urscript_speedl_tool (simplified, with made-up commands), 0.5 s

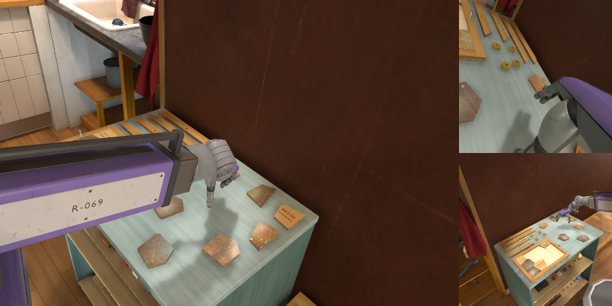R 21 638 710, 0 100 4, 17 -4 98, 87, tips 15 -4 122, 23 98 121, 6 99 123, -9 31 78, -18 32 70. Base. Camera 719, 6 58 81, 100 -10 0

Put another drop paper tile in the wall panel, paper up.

speedl(in_tool([-0.225, -0.079, 0.007, 0.07, -0.02, 0.92]), a=5)
rq_move(16)
set_thumb([0.000, 0.000, 0.000])
set_index([0.000, 0.000, 0.000])
set_middle([0.000, 0.000, 0.000])
set_ring([0.000, 0.000, 0.000])
set_little([0.000, 0.000, 0.000])
set_base([0.000, 0.000, 0.000])
